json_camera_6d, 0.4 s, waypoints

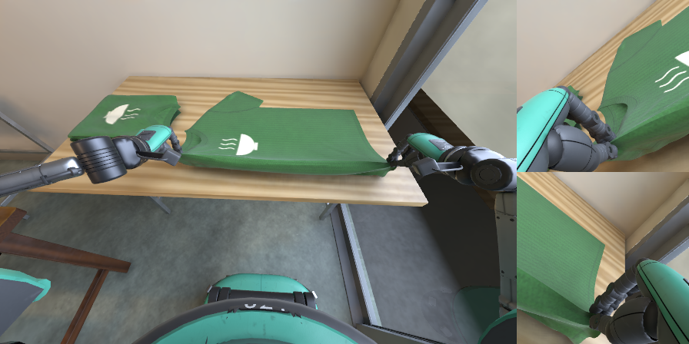R 377 -31 479, 2 33 94, 4 -94 33, 0, tips 15 40 125, 22 53 126, 6 54 126, -13 46 122, -27 49 109. L -237 -56 500, 1 32 95, -3 95 -32, 0, tips 16 -38 126, 22 -52 126, 9 -52 126, -13 -47 121, -28 -49 109. Base. Head 3 46. Camera 1262, -1 -58 -81
{"right": {"position": [0.377, -0.031, 0.479], "rotation": [-0.999, -0.035, 0.034, 0.044, -0.943, 0.329], "gripper": 0.000, "thumb": [0.015, 0.040, 0.125], "index": [0.022, 0.053, 0.126], "middle": [0.006, 0.054, 0.126], "ring": [-0.013, 0.046, 0.122], "little": [-0.027, 0.049, 0.109]}, "left": {"position": [-0.237, -0.056, 0.500], "rotation": [0.999, 0.028, -0.021, -0.033, 0.946, -0.322], "gripper": 0.000, "thumb": [0.016, -0.038, 0.126], "index": [0.022, -0.052, 0.126], "middle": [0.009, -0.052, 0.126], "ring": [-0.013, -0.047, 0.121], "little": [-0.028, -0.049, 0.109]}, "base": [0.000, 0.000, 0.000], "head": [0.051, 0.798]}

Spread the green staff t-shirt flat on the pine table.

{"right": {"position": [0.377, -0.022, 0.480], "rotation": [-0.999, -0.035, 0.034, 0.044, -0.943, 0.329], "gripper": 0.000, "thumb": [0.022, 0.083, 0.098], "index": [0.018, 0.025, 0.112], "middle": [0.005, 0.040, 0.118], "ring": [-0.013, 0.046, 0.122], "little": [-0.027, 0.050, 0.110]}, "left": {"position": [-0.238, -0.046, 0.501], "rotation": [0.999, 0.028, -0.021, -0.033, 0.946, -0.322], "gripper": 0.000, "thumb": [0.022, -0.085, 0.098], "index": [0.018, -0.025, 0.113], "middle": [0.005, -0.038, 0.119], "ring": [-0.013, -0.047, 0.121], "little": [-0.028, -0.049, 0.109]}, "base": [0.000, 0.000, 0.000], "head": [0.050, 0.798]}
